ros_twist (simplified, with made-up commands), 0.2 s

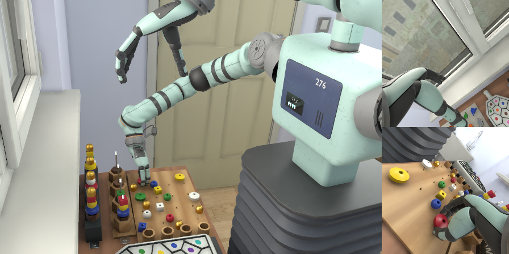R 384 -328 23, 0 0 -100, 2 100 0, 27, tips 13 19 104, 20 59 105, 5 59 105. L 482 82 530, 0 0 -100, -100 0 0, 81, tips 13 10 103, 18 -89 104, 3 -90 105. Base. Camera 637 590 705, -36 -82 -45, -93 37 8

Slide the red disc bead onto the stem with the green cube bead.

right_twist: {linear: {x: 0.015, y: 0.018, z: 0.071}, angular: {x: 0.01, y: 0.00, z: -0.09}}
right_gripper: {position: 0.012}
right_thumb: {thumb_x: 0.000, thumb_y: 0.000, thumb_z: 0.000}
right_index: {index_x: 0.000, index_y: 0.000, index_z: 0.000}
right_middle: {middle_x: 0.000, middle_y: 0.000, middle_z: 0.000}
left_twist: {linear: {x: 0.000, y: 0.000, z: 0.000}, angular: {x: 0.00, y: 0.00, z: 0.00}}
left_gripper: {position: 0.081}
left_thumb: {thumb_x: 0.000, thumb_y: 0.000, thumb_z: 0.000}
left_index: {index_x: 0.000, index_y: 0.000, index_z: 0.000}
left_middle: {middle_x: 0.000, middle_y: 0.000, middle_z: 0.000}
cmd_vel: {linear: {x: 0.000, y: 0.000}, angular: {z: 0.00}}
